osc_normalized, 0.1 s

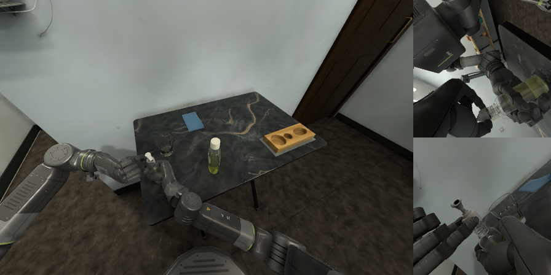R 442 214 61, 21 97 -12, 97 -20 11, 0, tips 15 44 122, 20 51 126, 4 48 123, -13 47 121, -27 49 109. L 426 170 127, 52 -84 -17, 85 52 1, 9, tips 15 -29 124, 15 -63 125, 6 -45 63, -10 -42 56, -22 -41 51. Base. Head -3 37. Camera 164 -2 510, 69 -4 -72, -5 -100 1

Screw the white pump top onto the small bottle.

[0.000, 0.000, 0.000, 0.000, 0.000, 0.000, 1.00, 0.000, 0.000, 0.000, 0.000, 0.000, 0.000, 0.000, 0.000, 0.000, 0.000, 0.000, 0.000, 0.000, 0.000, 0.000, 0.001, 0.000, -0.011, 0.000, 0.000, 0.000, 1.00, 0.000, 0.000, 0.000, 0.000, 0.000, 0.000, 0.000, 0.000, 0.000, 0.000, 0.000, 0.000, 0.000, 0.000, 0.000, 0.000, 0.000, 0.000, 0.000, 0.000]
